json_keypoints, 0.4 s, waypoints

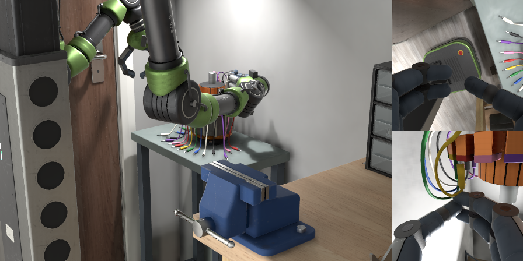R 593 123 203, 29 96 3, -96 29 0, 0, tips 0 -3 144, 12 3 146, -12 3 146. L 334 272 209, -18 8 -98, 86 -47 -19, 13, tips 0 16 130, 12 -14 131, -12 -14 131. Base. Camera -618 -1354 672, 55 77 -32, 81 -59 -1
{"right": {"points": [558.5, 7.9, 200.1, 603.0, 119.7, 203.2, 583.9, 125.5, 203.2], "thumb": [0.0, -3.2, 143.7], "index": [11.5, 3.2, 145.5], "middle": [-11.5, 2.7, 146.1]}, "left": {"points": [355.0, 262.6, 327.2, 348.3, 264.5, 206.2, 319.6, 280.0, 212.6], "thumb": [0.0, 16.0, 129.7], "index": [11.5, -14.4, 130.8], "middle": [-11.5, -14.4, 130.8]}, "base": [0.0, 0.0, 0.000]}

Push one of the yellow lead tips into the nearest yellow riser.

{"right": {"points": [558.6, 7.6, 190.0, 603.0, 119.5, 192.5, 583.9, 125.3, 192.6], "thumb": [0.0, 22.5, 127.0], "index": [11.5, -16.4, 133.7], "middle": [-11.5, -19.8, 133.1]}, "left": {"points": [355.4, 262.7, 326.9, 348.7, 264.5, 206.0, 319.9, 280.1, 212.4], "thumb": [0.0, 16.2, 130.0], "index": [11.5, -14.5, 130.7], "middle": [-11.5, -14.5, 130.7]}, "base": [-0.1, 0.0, 0.000]}
